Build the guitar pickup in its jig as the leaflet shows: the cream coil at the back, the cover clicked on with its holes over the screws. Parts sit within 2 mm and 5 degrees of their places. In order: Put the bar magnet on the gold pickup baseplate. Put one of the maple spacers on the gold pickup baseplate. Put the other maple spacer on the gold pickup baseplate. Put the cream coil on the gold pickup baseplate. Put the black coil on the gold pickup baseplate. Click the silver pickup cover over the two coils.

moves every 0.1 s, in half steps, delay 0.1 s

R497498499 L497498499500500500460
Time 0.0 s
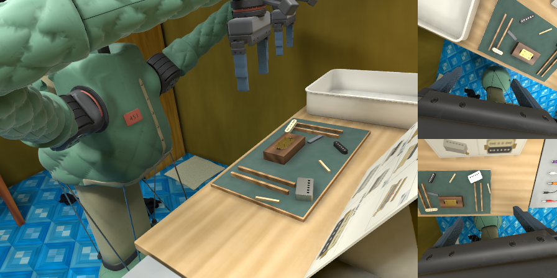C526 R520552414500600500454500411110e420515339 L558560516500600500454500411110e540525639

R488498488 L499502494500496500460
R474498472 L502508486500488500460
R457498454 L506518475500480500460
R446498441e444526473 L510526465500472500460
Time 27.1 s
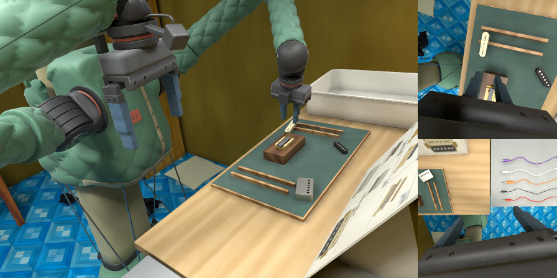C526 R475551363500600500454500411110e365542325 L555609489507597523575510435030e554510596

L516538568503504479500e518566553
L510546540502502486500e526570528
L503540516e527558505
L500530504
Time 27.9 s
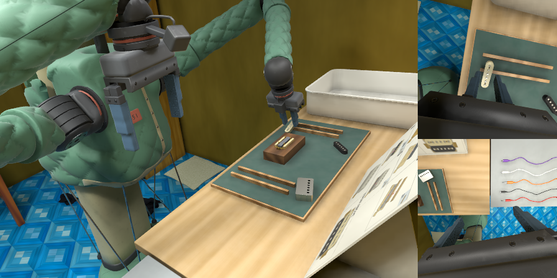C526 R475551363500600500454500411110e365542325 L558621501522594525574501433030e559525605

hold
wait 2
L502502504503500501500
L503508505504500500500
L503510505
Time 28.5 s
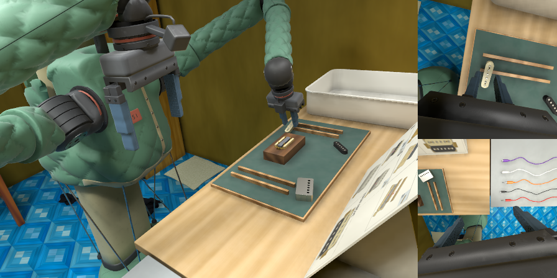C526 R475551363500600500454500411110e365542325 L558621501521594525574501433030e559525605

L500508504
L500504504
hold
hold
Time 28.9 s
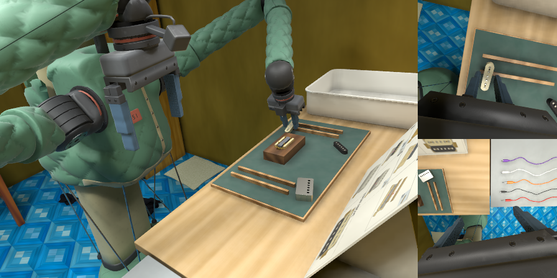C526 R475551363500600500454500411110e365542325 L559623502521594527574502433030e559525604

L499498503500500500470
hold
hold
hold
hold
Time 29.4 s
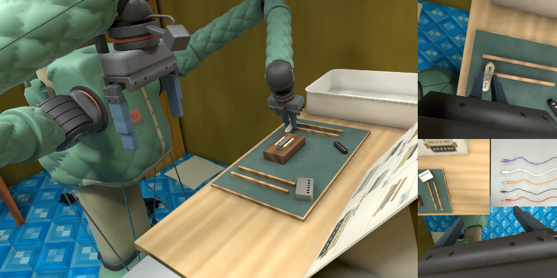C526 R475551363500600500454500411110e365542325 L559623502521594527574502433016e559526604

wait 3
L497480499
L495460494
L492444484497500503500
L490440469492500506500e495480489
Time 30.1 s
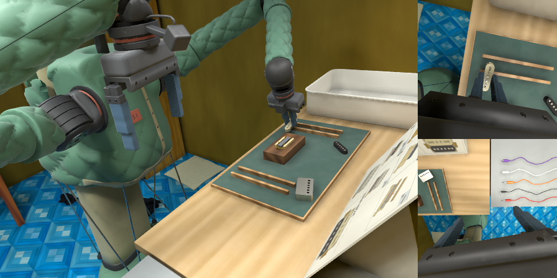C526 R476551363500600500454500411110e365542325 L559620501521594527574502433016e559524604

L482454442485498511500e504486470
L473476418480498514500e516502449
L471494403478498515500e523510441
L470498402478498515500e526518437
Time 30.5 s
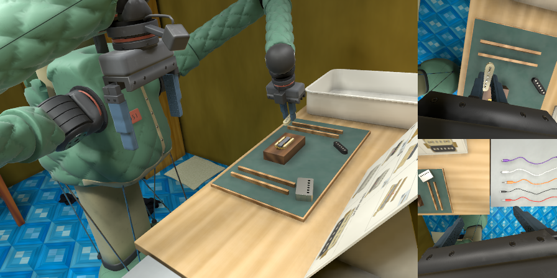C526 R475551363500600500454500411110e365542325 L555611489514597518575501434016e559521599

L471500408479498516500e525520440
L472504420480498514500e522522448
L480508443485498509500e517522461
L490514474e512520474
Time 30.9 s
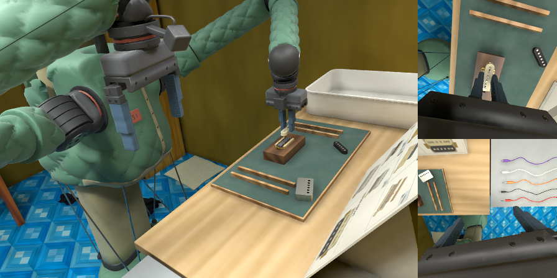C526 R476551363500600500454500411110e365542325 L549611469503600504576500435016e563523588

L496512491496498502500e509514487
L497506497496500502500
hold
L498500501500500500500
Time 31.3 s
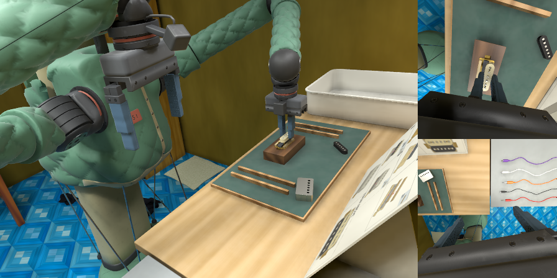C526 R475551363500600500454500411110e365542325 L547614465501600500576499435016e564526586

hold
hold
hold
hold
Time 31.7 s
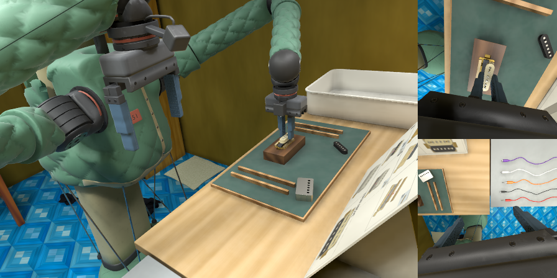C526 R475551363500600500454500411110e365542325 L547614464501600500576499435016e564525585

hold
L502500504502498499500
L502504504
L501508502501498497500
L499510503
L499506503
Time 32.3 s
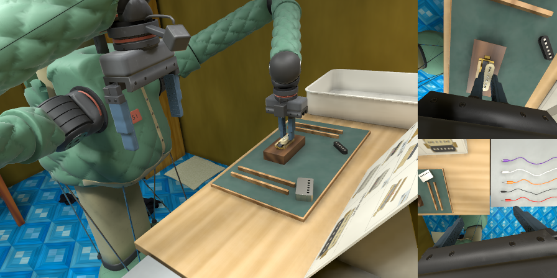C526 R475551363500600500454500411110e365542325 L548616464502600501577499436016e565526584

L499502503
L499500503
hold
hold
